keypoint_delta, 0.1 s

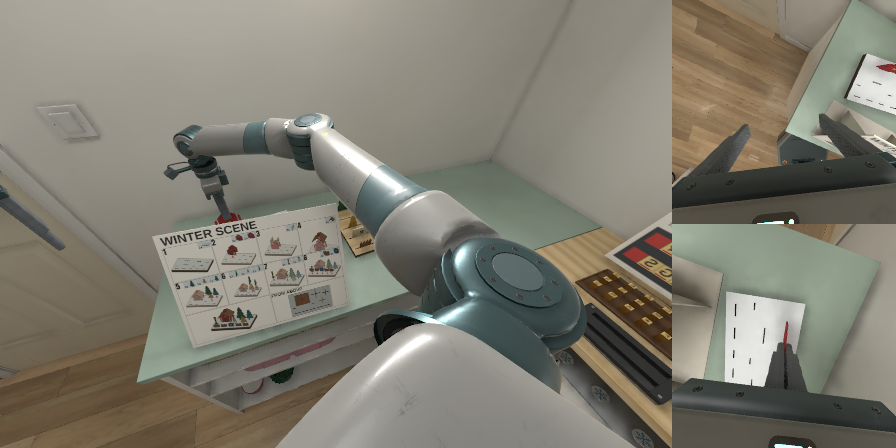R -371 524 579, 0 100 0, -46 0 89, 2. L -568 325 226, 0 100 -1, 61 0 79, 128. Base. Head -47 44. Camera 634, 0 70 72, 100 0 0

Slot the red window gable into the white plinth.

R501501503499499503503499495 B500500500 E501500
